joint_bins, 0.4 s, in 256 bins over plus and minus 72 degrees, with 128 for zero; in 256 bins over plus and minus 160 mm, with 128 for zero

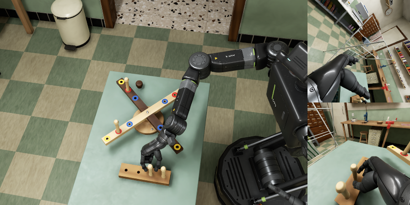R joints 90 10 -92 72 47 -45 102, 657 108 60, 11 60 -79, 98 -17 1, 15, tips 15 25 124, 15 67 125, 6 43 74, -10 40 66, -21 39 59. L joints -1 61 79 142 77 -92 129, 330 421 377, 88 -46 -6, -42 -84 34, 96, tips 15 12 123, 21 -106 124, 4 -106 125, -13 -107 122, -28 -104 102. Torso joints 205. Base. Camera 686 693 1464, -6 -54 -84, -99 16 -4

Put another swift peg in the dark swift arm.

127 126 128 126 128 128 128 13 128 132 128 128 125 128 128 128 128 128 128 128 128 128 128 128 128 128 128 128 128 128 255 128 128 128 128 128 128 128 128 128 128 128 128 128 128 128 128 128 128 128
